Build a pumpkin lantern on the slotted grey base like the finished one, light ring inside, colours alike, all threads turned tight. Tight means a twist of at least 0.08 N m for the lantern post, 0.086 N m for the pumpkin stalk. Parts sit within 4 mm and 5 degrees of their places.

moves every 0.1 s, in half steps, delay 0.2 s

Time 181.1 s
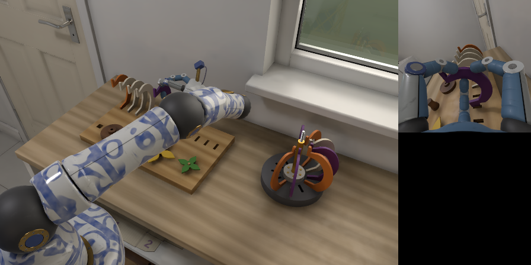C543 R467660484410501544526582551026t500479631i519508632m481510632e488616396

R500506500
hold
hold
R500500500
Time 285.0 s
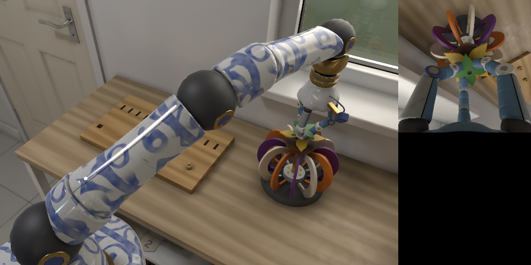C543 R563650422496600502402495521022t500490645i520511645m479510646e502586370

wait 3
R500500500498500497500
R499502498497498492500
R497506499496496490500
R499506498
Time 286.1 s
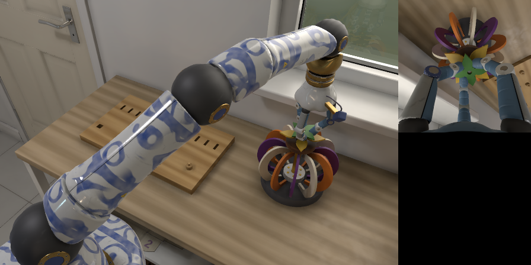C543 R563651422501600500402501520022t500490645i520511645m479510646e500583369

hold
R500500500
hold
Rt500503498i495498498m507497497
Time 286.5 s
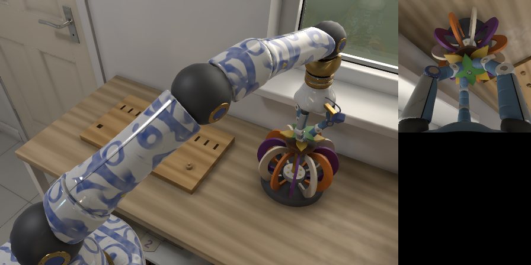C543 R563652422501600500402502520022t500490645i521511645m479510646e500583369

Rt500501500i499500500m500499500
Rt500499500i501501500m499500500
R502500499t500498500i501501500m499501500
R504500500t500498500i502501500m498501500
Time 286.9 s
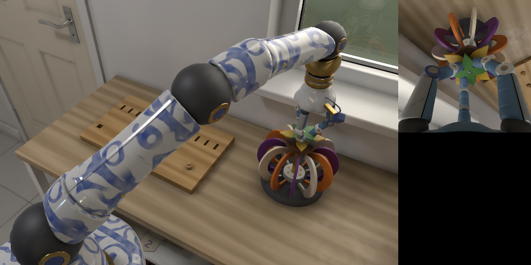C543 R563652422501600500402501520024t500489646i522511646m478511646e500583369

Rt500497500i502501500m498501500
R503502501t500485500i508505500m492505500
Rt500483500i511508500m489507500
R500498500i512509500m489508500
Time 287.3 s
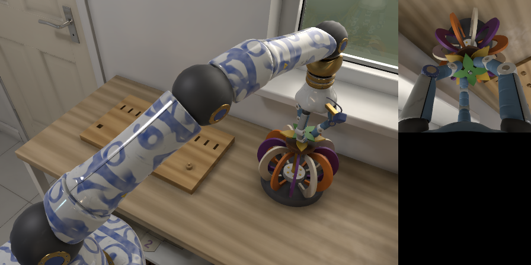C543 R563652422501600500402501520029t500486646i524513646m476512646e500584369

R500494500t500494501i510507501m491507501
R500482500i505503501m496504501
R500466500i497498501m503499501
R489464502500498500500i494496500m506496500
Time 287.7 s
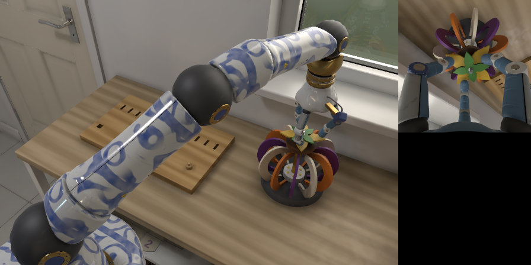C543 R564651422501600500402501520059t500470646i536521646m465520646e500584370

R474478504500496500500i493496500m507496500
R451494509500494500500i494496500m506496500
R427508515501490502500i495497500
R404516520501486502500m502499500
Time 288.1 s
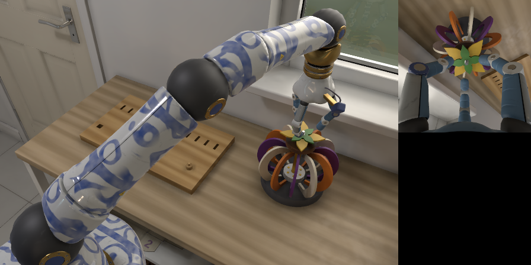C543 R560646422502600500402502518051t500469647i531518647m470517647e498581369

R385520524500484500500
R376520528500482500500
R376522528499482503500
R373524527499482503500
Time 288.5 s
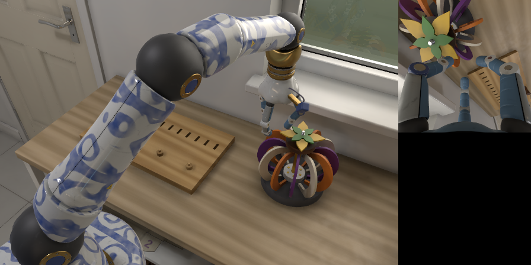C543 R539649427502600500400502508046t500469647i527516647m473516647e489568366

R373522527499482503500
R373522527501482502500
R373522527501482502500
R374522529499482503500
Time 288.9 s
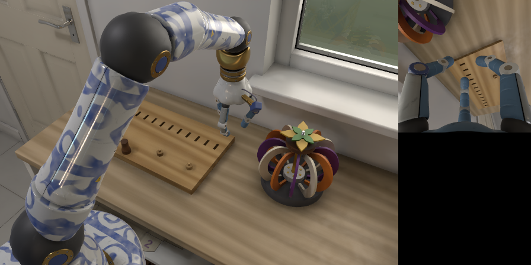C543 R513654432501600500400501495046t500469647i527516647m473516647e478560365

R374522529499482503500
R374524529499482503500
R373522527501482502500
R373522527500482500500
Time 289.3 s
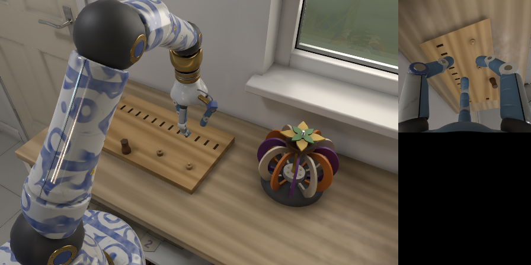C543 R487659438501600500402501482046t500469647i527516647m473516647e469557368

R373522527500482500500
R378522527499482503500
R387522526499484503500
R401528522501486502500
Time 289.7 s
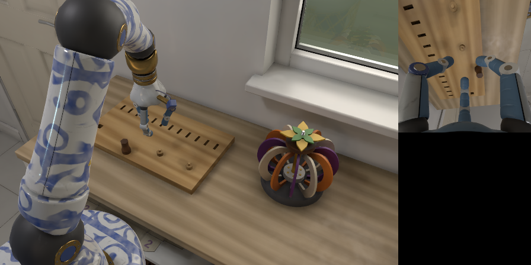C543 R460664443501600500405501469046t500469647i527516647m473516647e462556373

R421540516501488502500
R445550511501492502500
R474552507
R490540504
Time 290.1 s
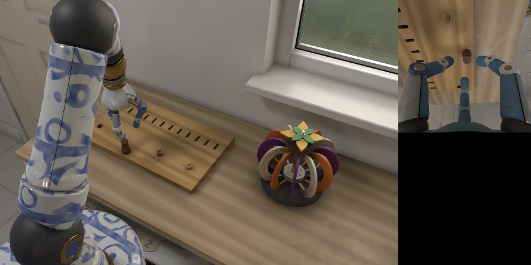C543 R441671447500600500408500460046t500469647i527516647m473516647e456560381

R497520499500498500500
hold
hold
hold
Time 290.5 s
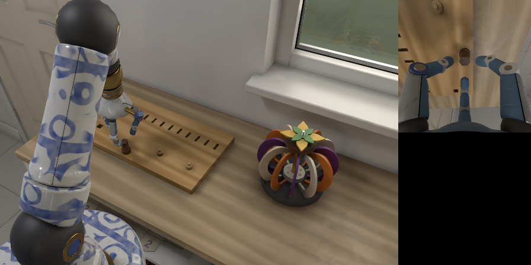C543 R439678447500600500409500459046t500469647i527516647m473516647e456563386

hold
R502516499t500506500i496498500m505497500
R503530498500498500500
R502536499t500506500i496498500m505497500
R502532499t500506500i496497500m505497500
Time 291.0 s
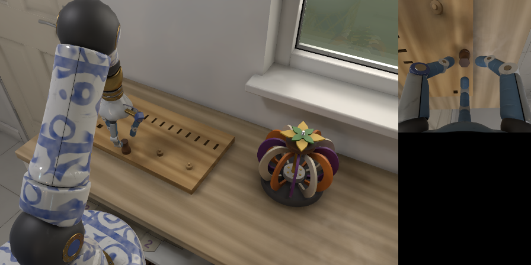C543 R439680447500600500409500459041t500472647i525515647m475514647e456564387

R500520500t500506500i496497500m505497500
Rt500506500i496497500m505497500
Rt500506500i495498500m505497500
Rt500506500i495498500m505497500
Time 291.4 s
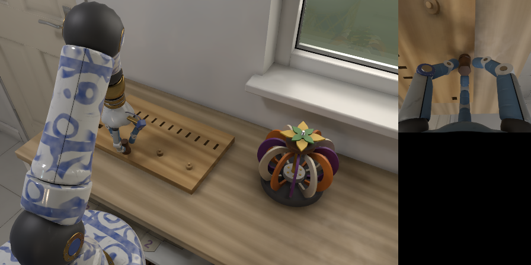C543 R439685447500600500409500458029t500479647i521512647m480511647e457567390

Rt500506500i495498500m505497500
Rt500502499i499499499m502499499
Rt500506496i493495496m508495495
Rt500510494i487492492m514492491
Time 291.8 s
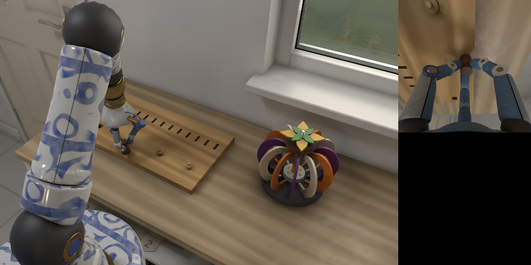C543 R439685447500600500409500458019t500485648i517510647m485509648e456567390

R500496500t500513493i483490491m517490490
R502476499
R505450497
R523424495
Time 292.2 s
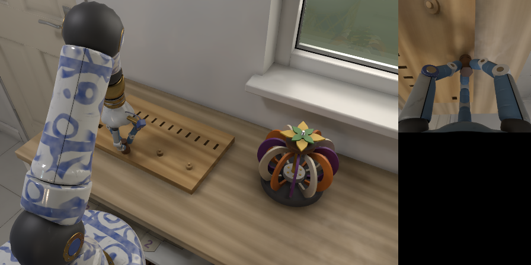C543 R439684447500600500409500458017t500486646i516509646m486508646e456567390

R548412489
R575422484498502501500
R598442479498504501500
R611458478500504500500
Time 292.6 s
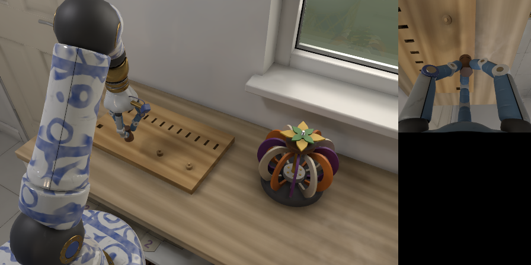C543 R444671446500600500409500458016t500486646i516509646m486508646e458560381

R621466474500504500500
R624470472500504500500
R629472472498504501500
R627470473497504499500
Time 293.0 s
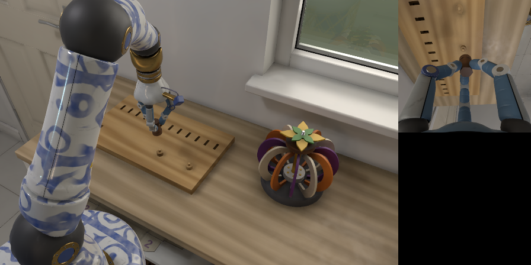C543 R466661442499600500408500460016t500486646i516509646m486508646e464556371

R627470473499504498500
R627470473499504498500
R627470473500504500500
R627470473500504500500
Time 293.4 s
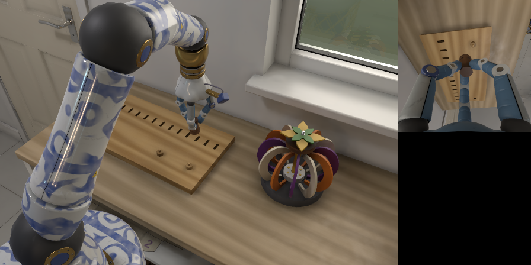C543 R495654436499600500407499463016t500486646i516509646m486508646e472557366

R627470473499504498500
R625470474499504498500
R627470473499504498500
R627470473499504498500
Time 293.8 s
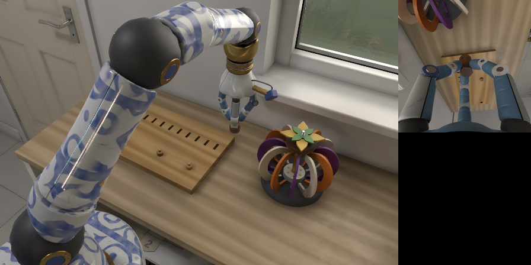C543 R522647430498600500406498466016t500486646i516509646m486508646e481561363

R625470474499504498500
R610474476
R594478481502502499500
R564490489
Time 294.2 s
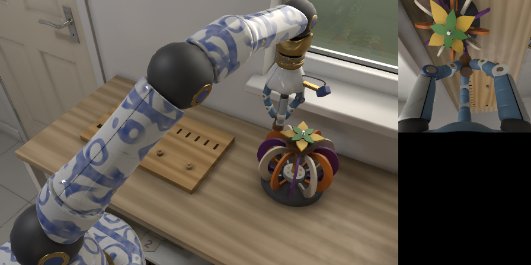C543 R548641425498600499405498468016t500486646i516509646m486508646e492571365

R536502494499502498500m516492491
R515504498
hold
hold
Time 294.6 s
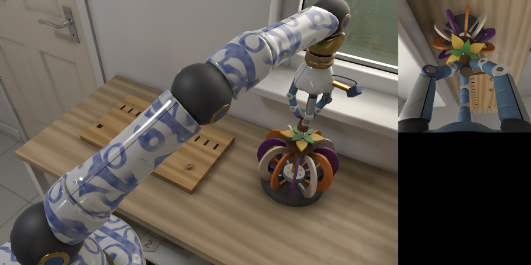C543 R560640423498600500405498469016t500486646i516509646m486508646e500583369

hold
hold
R500502500
R498506501
R499510503
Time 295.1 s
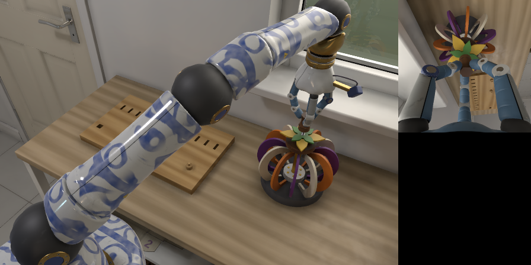C543 R560640423498600499405498470016t500486646i516509646m486508646e500583369

R501512502
R500512500
R499510498
R500500500
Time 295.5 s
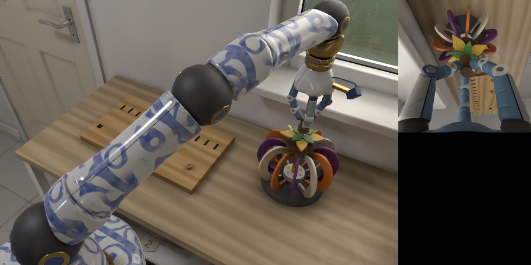C543 R560642423498600499405498470016t500486646i516509646m486508646e500584369

hold
hold
hold
R500500500
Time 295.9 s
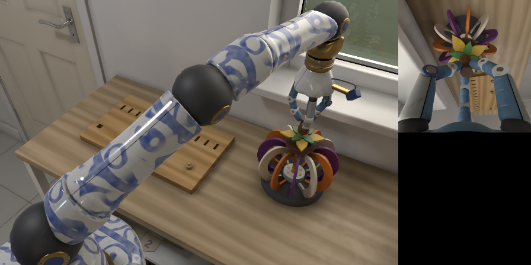C543 R560642423498600499405498470016t500486646i516509646m486508646e500584369

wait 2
R500498500
R500496500
R500496500
hold
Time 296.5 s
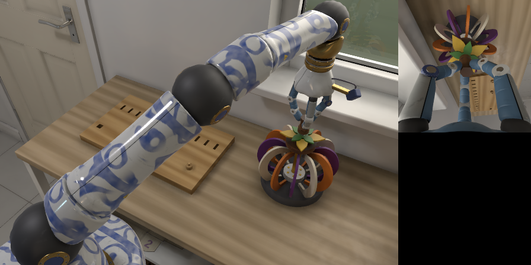C543 R560642423498600499405498470016t500486646i516509646m486508646e500584369

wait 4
R499504498
R499508498
R499510498
R500512500
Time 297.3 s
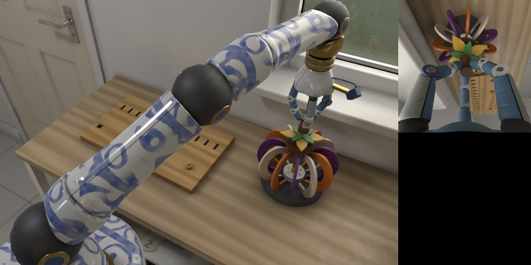C543 R560642423498600500405498470016t500486646i516509646m486508646e500583369

R500510500i483491491m516492492
R497498499
hold
hold
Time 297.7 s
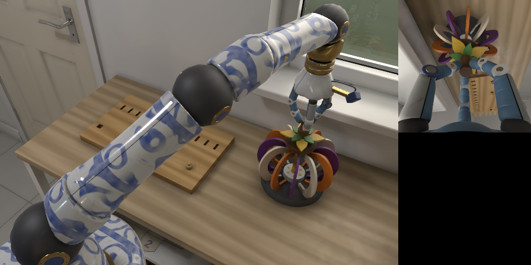C543 R561644423499600500405499470016t500486646i516509646m486507646e500583369

hold
hold
hold
hold
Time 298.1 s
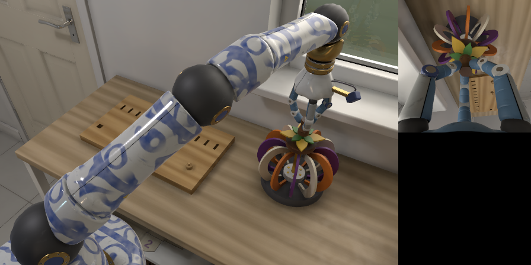C543 R560644423499600500405498470016t500485646i516508646m486507646e500583369

R498492501
R498486501
hold
hold
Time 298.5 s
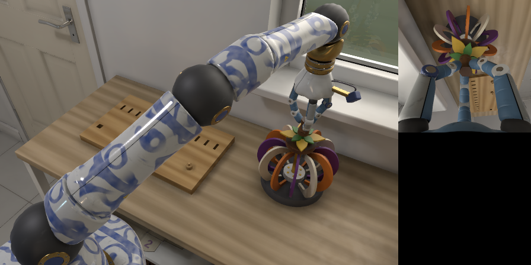C543 R561643423498600499405498470017t500485646i516509646m486507646e500583369

R497488499
hold
hold
hold
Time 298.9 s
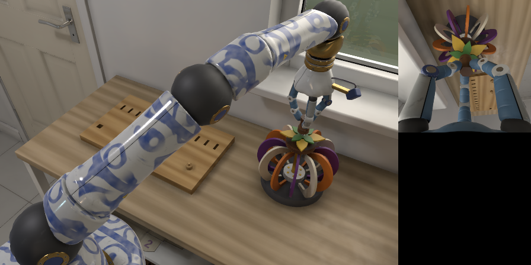C543 R560642423499600500405499470016t500486646i516509646m486508647e500583369

hold
R500502500
R500506500
R500508500
R500510500
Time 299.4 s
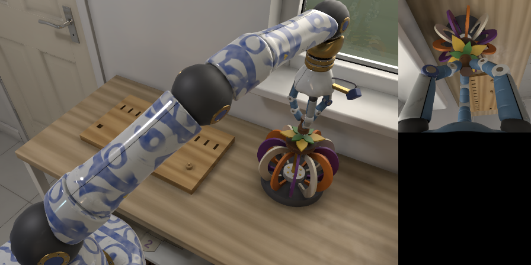C543 R560642423498600500405498470016t500486646i516509646m486508647e500583369

R500510500
R500510500
R498498501
hold
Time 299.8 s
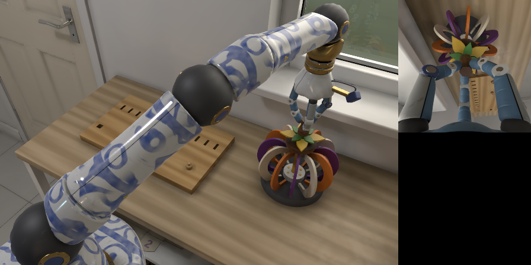C543 R561644423499600500405499470016t500486646i516509646m487508647e500583369

hold
hold
hold
hold
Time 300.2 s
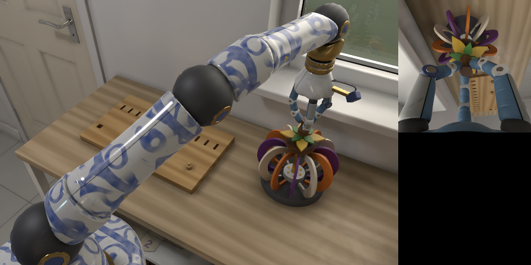C543 R561643423498600499405498470016t500486646i517509646m487508646e500584369

R500500500500544500500
R502500499502590499500
R501500497501612497500
R501500497501612497500
R501500497502612499500
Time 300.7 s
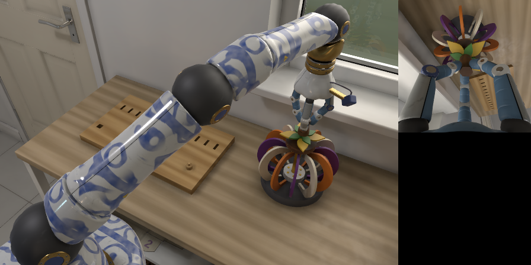C543 R561644423499600500400499500016t500486646i517509646m487508646e500583370

R501500497502612499500
R501500497502612499500
R501500497502612499500
R498500497502612499500
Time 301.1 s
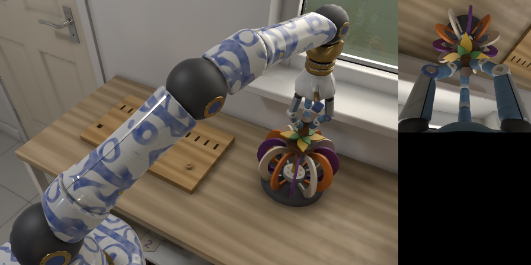C543 R561644422500600500431500572016t500486646i516509646m487508647e498581371

R498500497501614502500
R498500497501612502500
R499500498502614499500
R496498498502612499500
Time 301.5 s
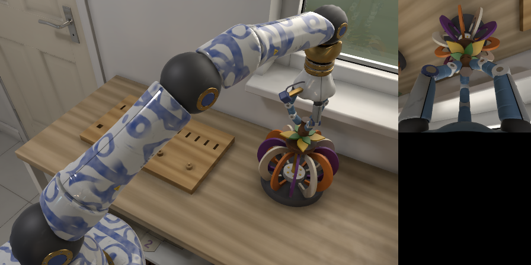C543 R561644422500600500504500600016t500486646i516509646m487508647e496580372

R496498498503612501500
R497498499503614501500
R497498499502612499500
R498498501500610500500
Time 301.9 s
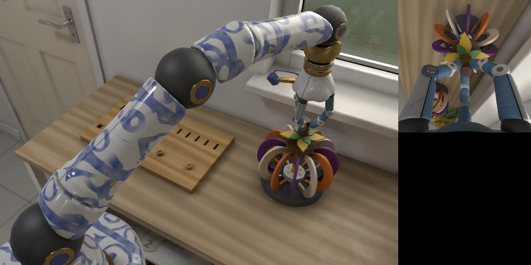C543 R560644421500600500575500566016t500486646i517509646m487508647e493579374

R497498502503614501500t501512494i482491490
R497498502503612501500
R497498502503612501500
R499498503502612499500
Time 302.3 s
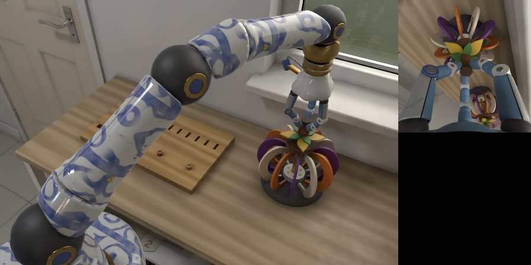C543 R560644422500600500600500491016t500486646i517509646m487508647e491579377

R499498503502614499500
R499498503503614501500t501512495m515491491
R499498503503612501500
R501498502502610499500t501512494
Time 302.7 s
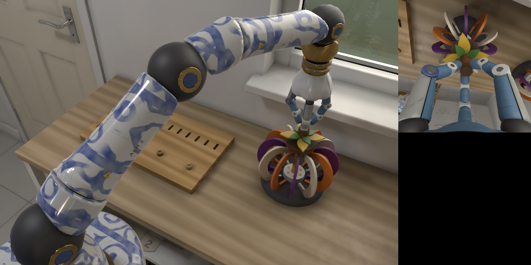C543 R559644422500600500570500429016t500486646i517509646m487508647e490579380

R501498502502612499500
R501498502503612501500t501512494i482492490
R501498502503604501500
R501498502500566500500
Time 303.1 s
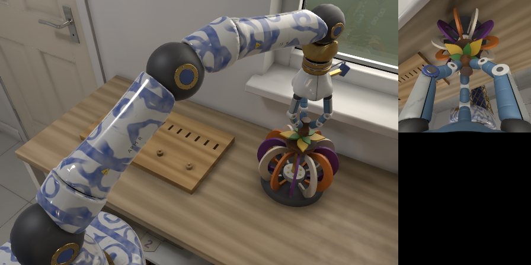C543 R560644423500600500497500400016t500486646i517509646m487508647e489581382

R500498500500528500500t501512494
Rt501512494
Rt501512494
Rt501509496i486493493m512494494
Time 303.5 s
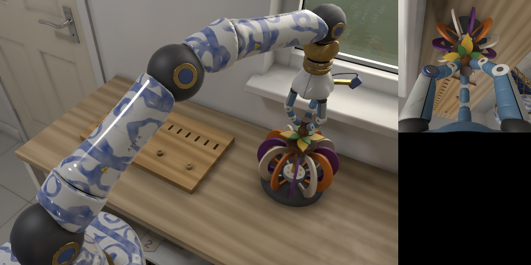C543 R560644423500600500440500420016t500486646i517509646m487508647e489583384

Rt500503499i495498498m504498498
R499498498500496500500t500499500i501500500m499500500
R501498497500492500500t500499500i501501500m499501500
R501500497499484498500t500498500i501501500m499501500
R501500497499450498500i502501500m498501500
